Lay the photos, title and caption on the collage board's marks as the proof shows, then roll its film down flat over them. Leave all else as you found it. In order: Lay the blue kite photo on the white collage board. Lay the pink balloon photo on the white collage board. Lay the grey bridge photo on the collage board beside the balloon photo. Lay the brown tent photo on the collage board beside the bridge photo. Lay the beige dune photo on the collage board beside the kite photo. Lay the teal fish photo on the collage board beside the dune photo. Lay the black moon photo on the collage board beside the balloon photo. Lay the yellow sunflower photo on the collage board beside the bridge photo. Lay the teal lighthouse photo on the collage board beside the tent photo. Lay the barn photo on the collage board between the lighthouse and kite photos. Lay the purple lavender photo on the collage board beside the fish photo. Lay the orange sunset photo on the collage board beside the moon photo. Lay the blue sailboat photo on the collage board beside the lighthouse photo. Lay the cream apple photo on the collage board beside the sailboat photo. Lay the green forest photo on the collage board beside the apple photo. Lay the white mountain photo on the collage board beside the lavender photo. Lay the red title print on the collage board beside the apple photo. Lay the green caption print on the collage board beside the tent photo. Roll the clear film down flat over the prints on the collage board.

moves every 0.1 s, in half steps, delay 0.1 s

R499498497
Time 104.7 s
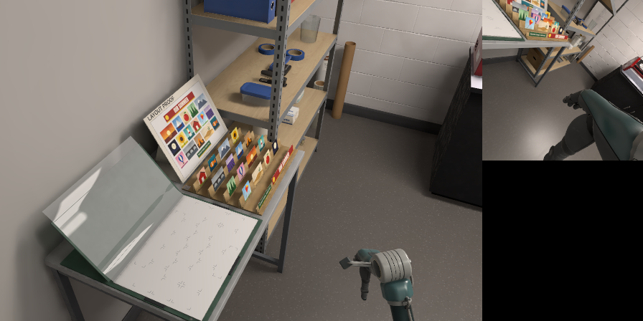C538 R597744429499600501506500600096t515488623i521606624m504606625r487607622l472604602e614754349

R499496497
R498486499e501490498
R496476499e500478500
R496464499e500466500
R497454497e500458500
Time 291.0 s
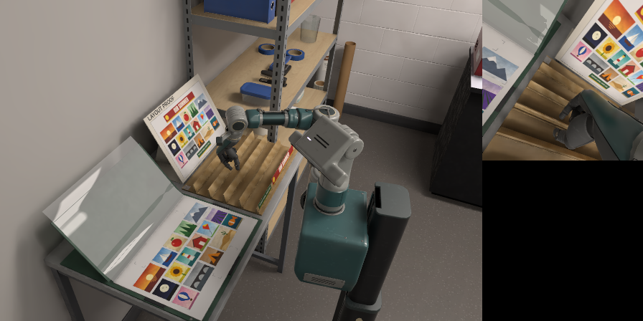C538 R506745554539591483424541550010t515529625i515564626m506543574r490540566l479539559e585698562

R599498559506500514500
R597498559505500512500
R597498559505500512500
R599498559506498513500e600524438
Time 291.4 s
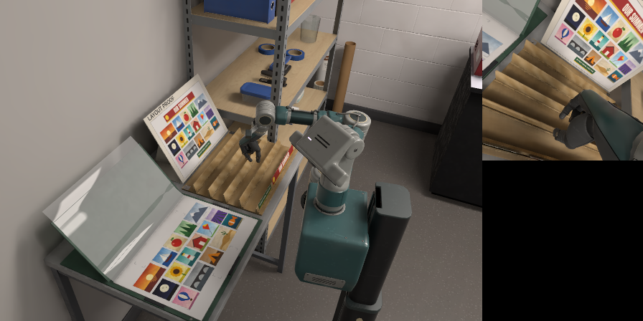C538 R526745567530595487420532551010t515529625i515564626m506543574r490540566l479539559e611698554

R599498559506500514500
R597504559506500514500
R592514555506500513500
R570544537503500509500e550522449
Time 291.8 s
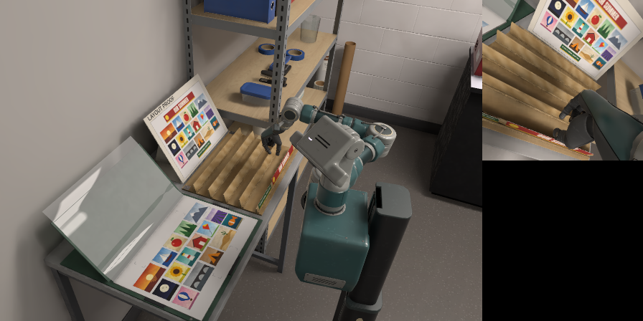C538 R546746580520598491417521552010t515529625i515564626m506543574r490540566l479539559e630702541

R543570516e527522469
R520572502e514514483
R509554497e507508492
R501528496
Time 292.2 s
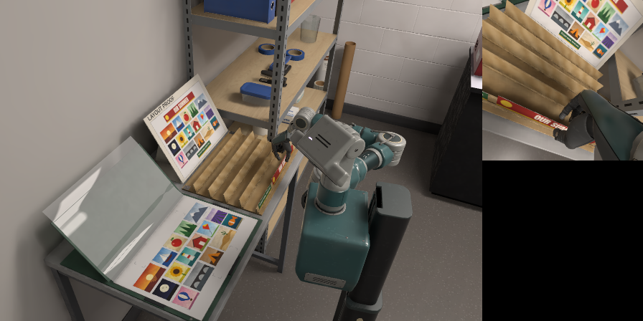C538 R554759583517598492417518552010t515529625i515564626m506543574r490540566l479539560e637706532

hold
R499500497502500501500
hold
hold
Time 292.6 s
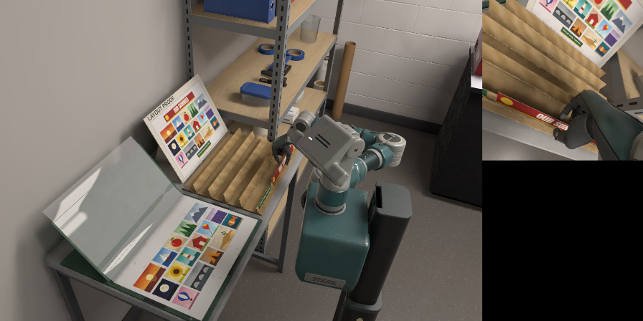C538 R555761583516598492417518552010t515529625i515564626m506543574r490540566l479539560e638706532

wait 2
R496500499
hold
R496500499
hold
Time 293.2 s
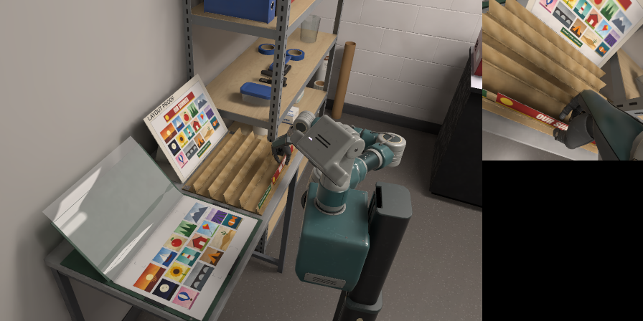C538 R554761583516598492417518552010t515529625i515564626m506543574r490540566l479539560e637706532

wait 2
Rt500507500i501493500
hold
Rt500507499i501493499
Rt500507499i500493499
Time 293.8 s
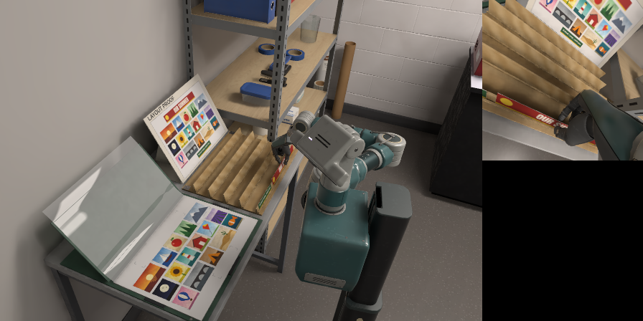C538 R554761583516598492417518552001t515535625i516559626m506543574r490540566l479539560e637706532

Ri500494500
Rt500504500
Rt501500500
Rt501504499i501495498m500500499r500501499l500500499
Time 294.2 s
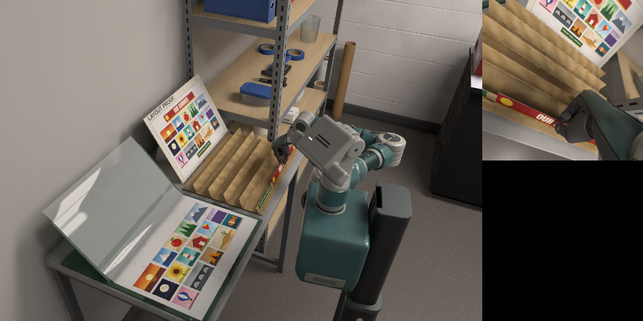C538 R554761583516598492417518552000t515539625i516553626m506543574r490540566l479539560e637706532

R499486497t501506498i501494497m500500497r500500497l500500497
R502462494l501500497
R490446480499500497500t500508498i501493498m500500497r500500497
R462444461m500500497r500500497l501501498e481490521
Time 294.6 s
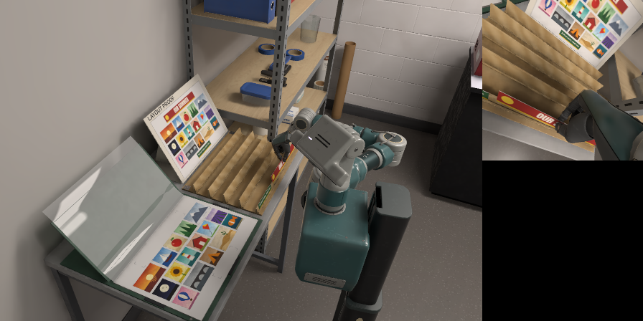C538 R554756583516598492417518552000t515540624i517552625m506543571r490540563l479539557e638706532

R432460442497500495500t500506498m500500497r500500497l500500498e467492536
R414482434498500493500t501506498m500500497r500500497l500500498e450488551
R405498429497500491500m500500497l500500498e436486561
R404502427496500492500
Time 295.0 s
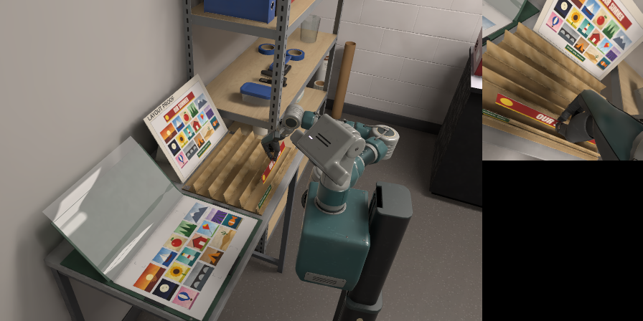C538 R541750571520597491418522552000t515541624i517552626m506543568r490540560l479540554e632703538

R404500427496500492500m500501498r500501498l500501498
R406502428496500492500
R406502428497500495500
R406500428497500495500m500500499r499502499
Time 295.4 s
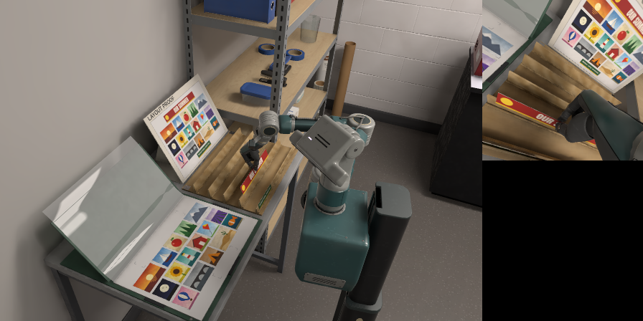C538 R521750556526596488419528552000t515541624i517552626m506544565r491541558l479541552e615700552

R406500428496500492500
R406500428496500492500
R408502428498500493500
R408502426497500495500
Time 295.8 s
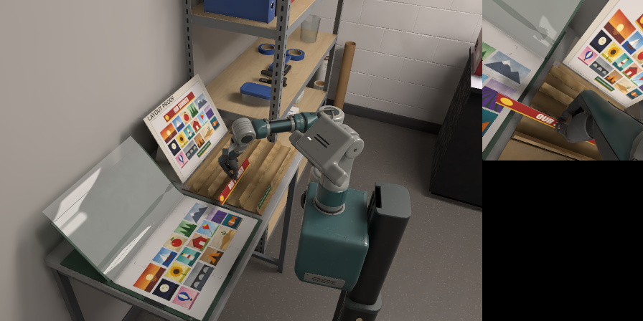C538 R502750542531594486421533551000t515541624i517552626m506544565r490542557l478541552e590698561

R408500426497500495500
R408500426497500495500
R408500426498500493500
R408502428498500493500
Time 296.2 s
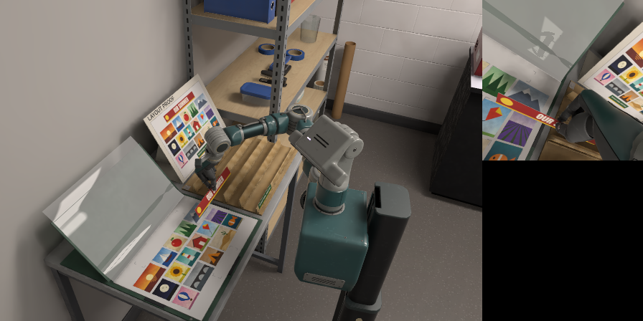C538 R482750527535592484422538550000t515541624i517552626m506544565r490542557l478541552e562698562

R410500427497500495500
R413500424496500494500
R417498419496500494500
R421498413498500493500
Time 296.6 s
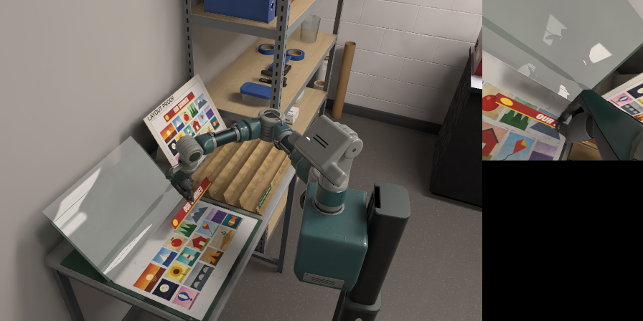C538 R462751509540590481425544549000t515541624i517552626m506544565r490542557l478541552e531699552

R429496408498500493500
R435496403497500495500
R443504410497500495500
R453522424
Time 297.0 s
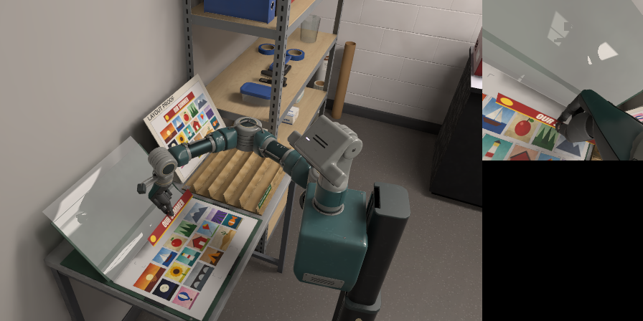C538 R447750491545587480427549548000t515541624i517552626m506544565r490542557l478541552e512699537

R470538448499502497500
R487548475e481486479
R496540492
R500518500
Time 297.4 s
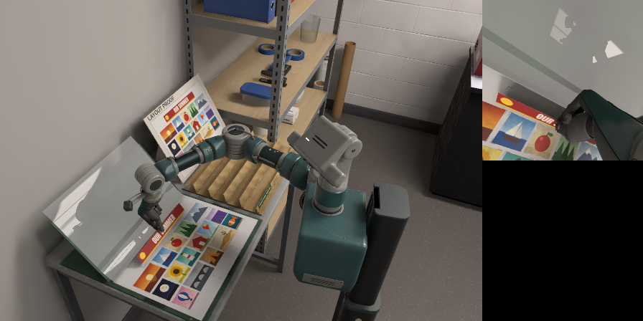C538 R443758484546586479428550548000t515541624i517552626m506544565r490542557l478541552e507700531

hold
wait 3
R503498499
R504498499
hold
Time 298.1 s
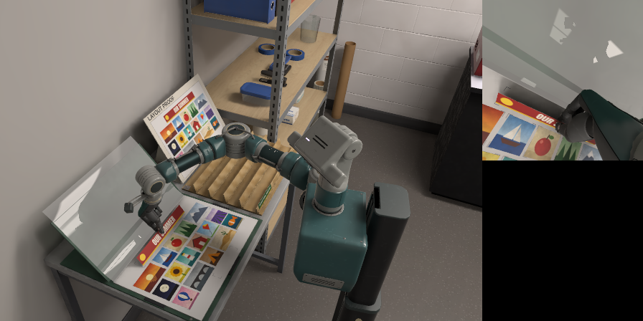C538 R443760484546586479428550548000t515541624i517552626m506544565r490542557l478541552e507699531

hold
hold
R502504494500498500500
R502510492497498501500e497502497
R502510494
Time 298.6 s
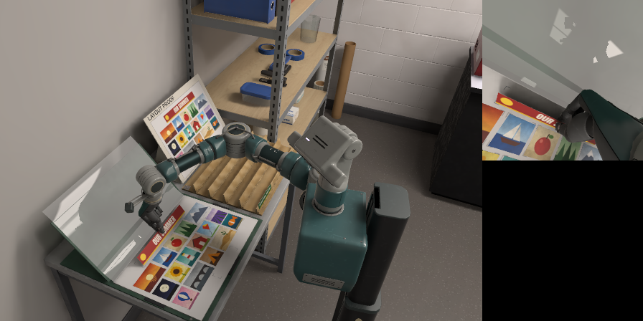C538 R443760484546586479428550548000t515541624i517552626m506544565r490542557l478541552e507699531

hold
hold
hold
Rt501505498i501495498
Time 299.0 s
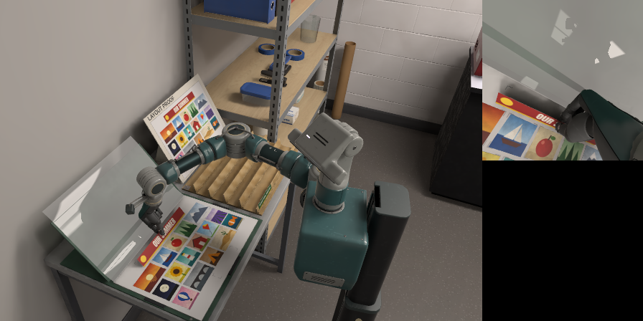C538 R443761483546586478427550547000t515541624i517552626m506544565r490542557l478541552e507699531

Rt500502499i500498499
Rt500499500i500501500
Rt500499500i500501500
Rt500498500i500502500
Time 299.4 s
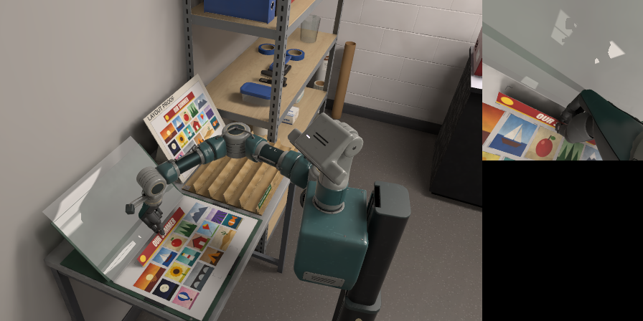C538 R443761483546586478427550547000t515540624i516553626m506544565r490542557l478541552e507699532

Rt500497500i500502500
Rt500494500i499507500m500500502r500499501l500500501
Rt500491500i498510500m500501503r500500502l501498503
Rt500493500i499509500m500500504r501497504l500499505
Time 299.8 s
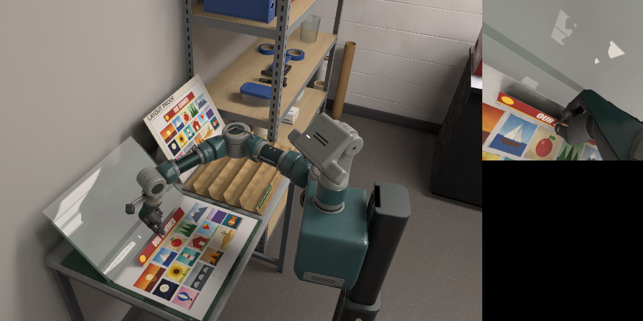C538 R443761483546586478427550547000t515536624i516555626m506544565r490542557l478541552e507699532

Rm500500504r500499506
Rl500500503
Rm500500502r500501503
R496494499501498503500m500500502r500500502l501500502
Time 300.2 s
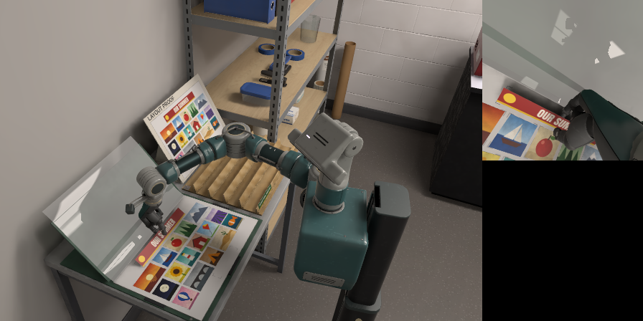C538 R443761483546586478427550547009t515530624i515564626m507544570r490540563l478539557e507699532

R471470512506498513500m500500502r500500502
R449448521512500523500m500500502
R459456516508500520500
Rm500500502
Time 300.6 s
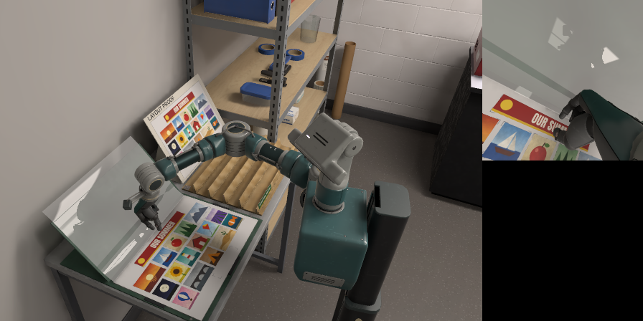C538 R438756486539590482423542548010t515529624i515564626m507544572r490540566l479539559e507697531

R500498500501500503500
Rm500499501
hold
hold
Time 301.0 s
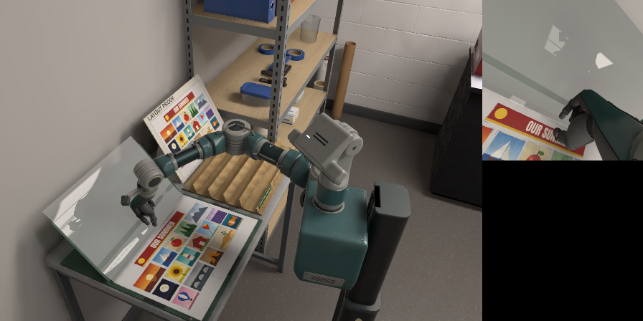C538 R435754487535592484422538549010t515529624i515564626m507544574r490540566l479539559e507696531

R501494496
R501482496e497480497
R501470496e497468497
R501458498e497458497
R503454499e500454500
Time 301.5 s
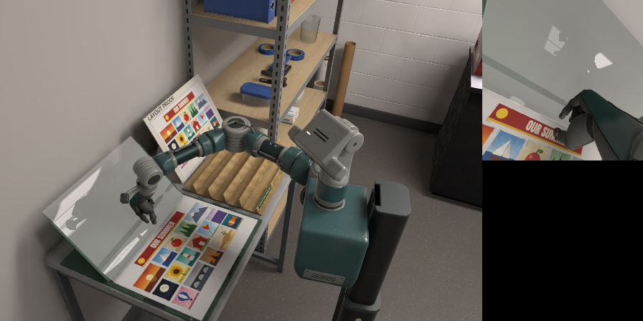C538 R435750487535592484422538549010t515529624i515564626m507543574r490540566l479539559e507692531

R503442499e498448499
R503438497e500446500
R503444497e498450499
R501448498e498452499
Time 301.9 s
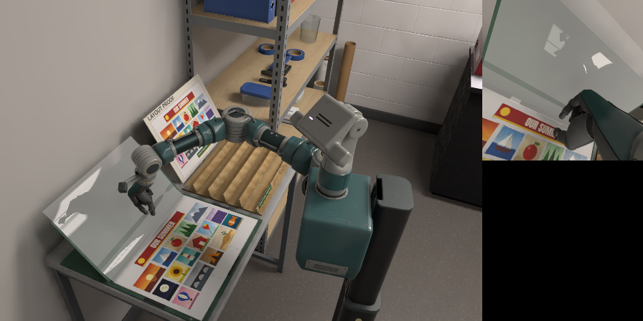C538 R435738487535592484422538549010t515529624i515564626m507543574r490540566l479539559e507678531

R501452498e497458497
R501452496e498456499
R503456497e500456500
R503452497e500452500
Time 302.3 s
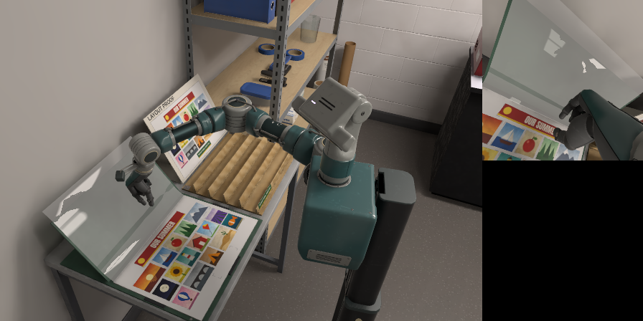C538 R435729487535592484422538549010t515529624i515564626m507543574r490540566l479539559e507671531

R503452499e498454499
R501452498e497456497
R501454498e497458497
R503452497e498454499
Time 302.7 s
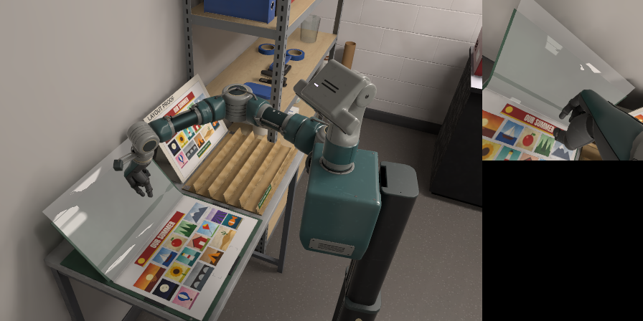C538 R435718487535592484422538549010t515529624i515564626m507543574r490540566l479539559e507659531

R503452497e500452500
R503454497e498454499
R501462496e497460497
R501472496e497470497
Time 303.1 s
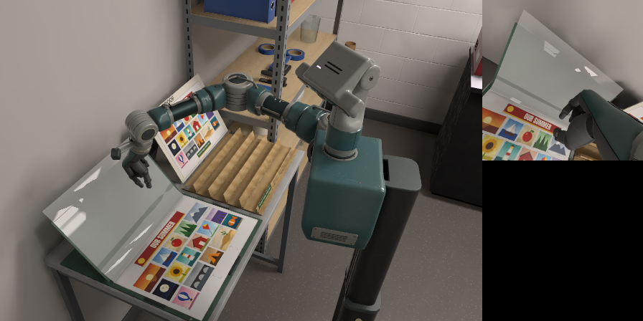C538 R435709487535592484422538549010t515529624i515564626m507543574r490540566l479539559e507650531

R501484498e497484497
hold
hold
R503496497
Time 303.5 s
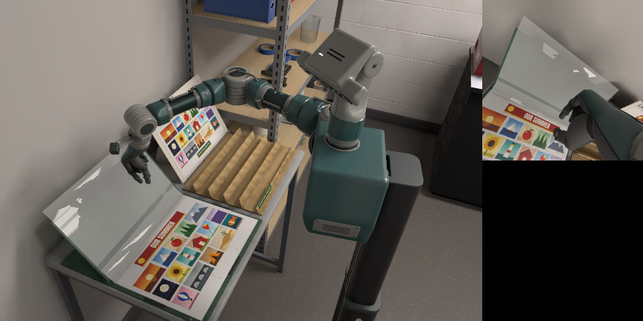C538 R435707487535592484422539549010t515529624i515564626m507543574r490540566l479539559e507647531

hold
hold
R528508511
R555520524501500503500
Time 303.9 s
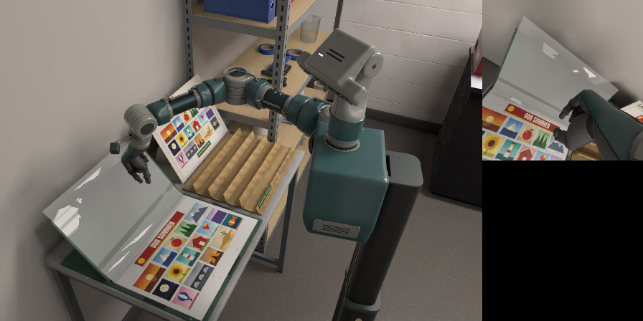C538 R436706487535592484422538549010t515529624i515564626m507543574r490540566l479539559e508648532

R582530539503500505500
R593534543503500505500
R599536545503500505500
R597536544503500505500e585508561
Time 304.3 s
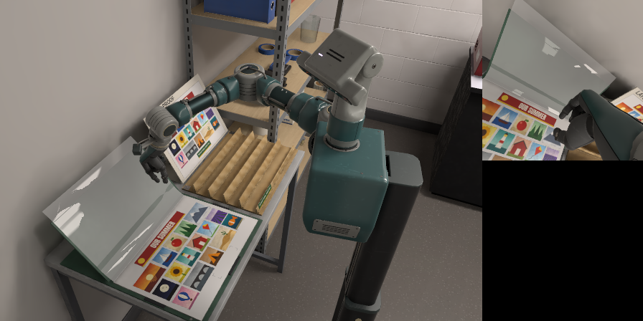C538 R450712494532593485421535550010t515529624i515564626m507543574r490540566l479539559e518650543

R599538545503500503500
R599538545503500503500
R599538545503500505500
R598536547503500505500
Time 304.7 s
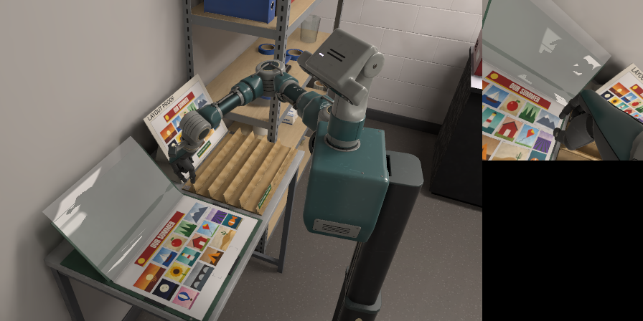C538 R470720504529595487419531550010t515529624i515564626m507543574r490540566l479539559e537652554

R600536547503500503500
R599538545503500505500
R599538545503500505500
R598538547503500505500
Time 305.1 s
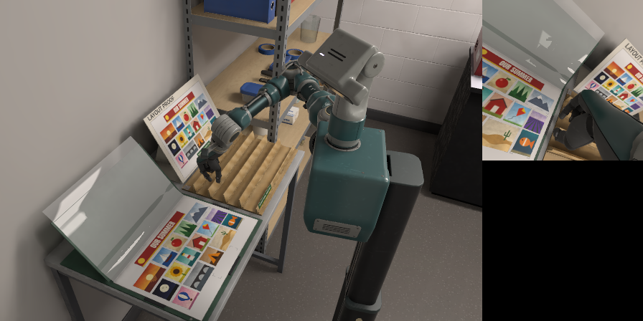C538 R492729516524596489418527551010t515529624i515564626m507543574r490540566l479539559e565655562

R598536547503500505500
R599536545503500505500
R599536545503500505500
R598540547504500506500
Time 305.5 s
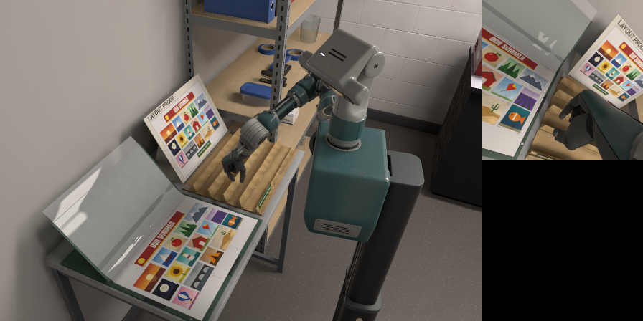C538 R512737526521597490417523551010t515529624i515564626m507543574r490540566l479539559e589651561

R595546543e596474476
R587556537503500503500e570484478
R560572522
R534584507
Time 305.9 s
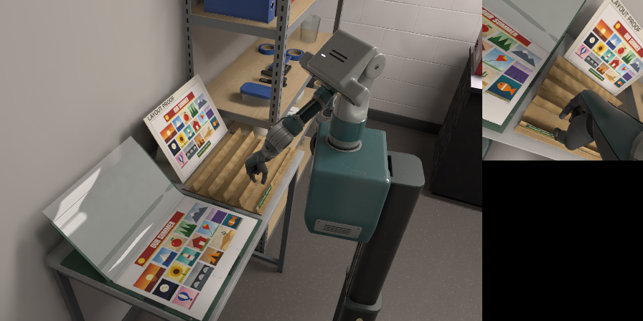C538 R529746534518598492417519552010t515529624i515564626m507543574r490540566l479539559e602648557

R514578496500500500500
R506556496
R504528495
R503508497
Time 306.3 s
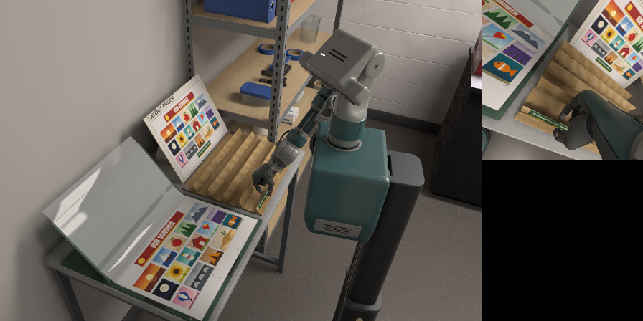C538 R534762535517598492417519552010t515529624i515564626m507543574r490540566l479539559e594651560

hold
hold
R500500500t500502500i500497500
R498502499t500505500i500494500
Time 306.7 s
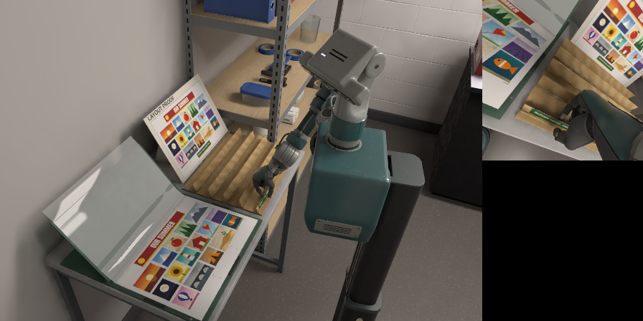C538 R534762535517598492417519552010t515529624i515564626m507543574r490540566l479539559e594651560

hold
R501502498t500504500i501494500
Rt500504500i501494500
Rt500504500i501494500
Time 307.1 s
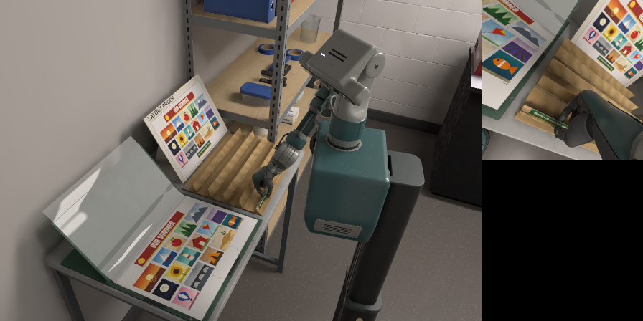C538 R534763535517598492417519552002t515534624i516558626m507543574r490540566l479539559e594652560

Rt500504500i500499499
Rt500504500
Rt500504500i500500499
Rt500504500
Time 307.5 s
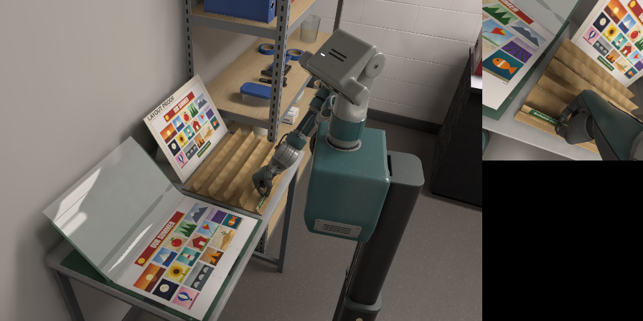C538 R534763535517598492417519552000t515539624i516557626m507543574r490540566l479539559e594652560

Rt500502499i500496499
R501498498t500505497i501491497m500500498r500500498l500500498
R501494498m500500497r500500497
R501488496t501506498i502491497m500500497l501500497
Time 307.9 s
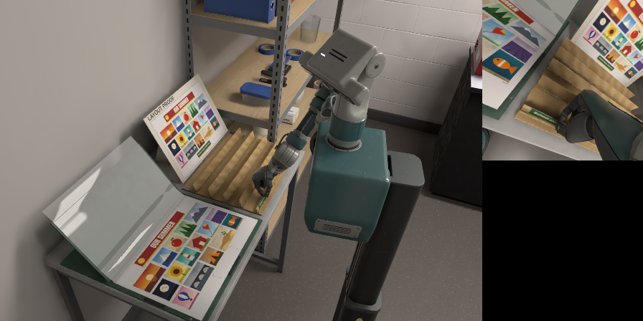C538 R534763535517598492417519552000t515540624i516556625m507543573r490541565l479539558e594652560

R504474495m500500497r500500497
R502460486m500500497r500500497l501500498
R490454465499500497500m500500497l500500498
R475458440497500495500i500496499m500500497r500500497l500500498
